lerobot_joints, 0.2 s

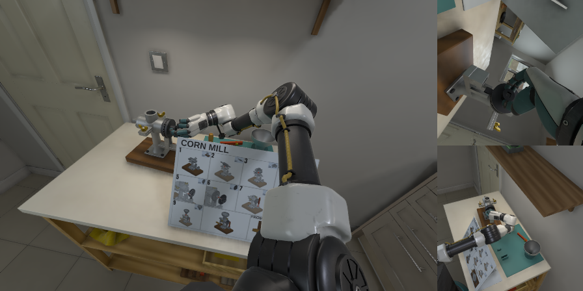R joints -46 118 75 40 76 -34, 559 -411 185, 88 42 -23, -43 91 1, 23, tips 15 26 124, 24 64 125, 5 64 125, -10 43 56, -22 42 51. Torso joints 260. Base. Head -52 34. Camera 101 -76 549, 45 -64 -62, -78 -62 8
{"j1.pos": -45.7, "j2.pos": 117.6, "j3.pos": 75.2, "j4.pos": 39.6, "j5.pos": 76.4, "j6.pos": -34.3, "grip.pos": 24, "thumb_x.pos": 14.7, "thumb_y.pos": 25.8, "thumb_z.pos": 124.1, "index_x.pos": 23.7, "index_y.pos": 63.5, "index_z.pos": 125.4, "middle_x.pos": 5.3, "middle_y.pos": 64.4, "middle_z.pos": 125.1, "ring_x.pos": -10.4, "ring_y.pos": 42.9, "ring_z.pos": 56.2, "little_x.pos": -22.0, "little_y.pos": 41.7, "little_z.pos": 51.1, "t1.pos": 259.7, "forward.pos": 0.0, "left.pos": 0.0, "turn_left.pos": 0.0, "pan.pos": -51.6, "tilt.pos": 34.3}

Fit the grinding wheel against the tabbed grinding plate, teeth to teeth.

{"j1.pos": -46.2, "j2.pos": 118.2, "j3.pos": 75.0, "j4.pos": 40.3, "j5.pos": 76.6, "j6.pos": -34.6, "grip.pos": 9, "thumb_x.pos": 15.6, "thumb_y.pos": 58.9, "thumb_z.pos": 111.1, "index_x.pos": 20.7, "index_y.pos": 45.5, "index_z.pos": 119.3, "middle_x.pos": 5.2, "middle_y.pos": 47.4, "middle_z.pos": 116.4, "ring_x.pos": -10.7, "ring_y.pos": 42.4, "ring_z.pos": 55.8, "little_x.pos": -21.6, "little_y.pos": 41.7, "little_z.pos": 51.1, "t1.pos": 259.8, "forward.pos": 0.0, "left.pos": 0.0, "turn_left.pos": 0.0, "pan.pos": -51.6, "tilt.pos": 34.3}
